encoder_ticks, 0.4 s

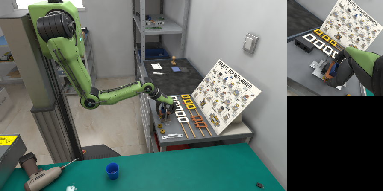R joints 9 1 97 -67 2, 542 -159 886, 3 1 -100, 100 -3 3, 60, tips 15 7 124, 23 82 126, 6 83 126, -10 38 61. Torso joints 821. Base. Camera 297 -942 1519, 13 83 -54, 99 -16 -1
2147,2055,3146,1288,2070,60,15,7,124,23,82,126,6,83,126,-10,38,61,821,0,0,2048

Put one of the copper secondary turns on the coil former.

2146,2055,3146,1291,2070,71,15,1,124,23,89,126,6,89,126,-10,39,61,821,0,0,2048
